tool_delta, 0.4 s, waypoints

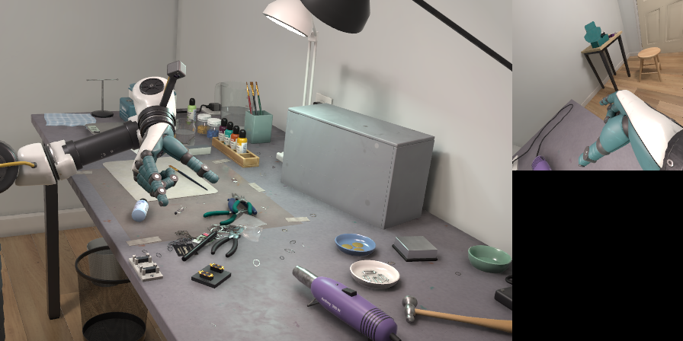R -79 366 949, 72 50 -48, -59 8 -80, 72, tips 15 -12 123, 15 105 124, 6 44 75, -10 40 66, -21 39 60. Base. Camera 1313, 3 33 95, 100 -8 0

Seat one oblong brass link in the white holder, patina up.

R500500500500500500499t500500500i501500500m500500500r500500500l500499500 B501545489
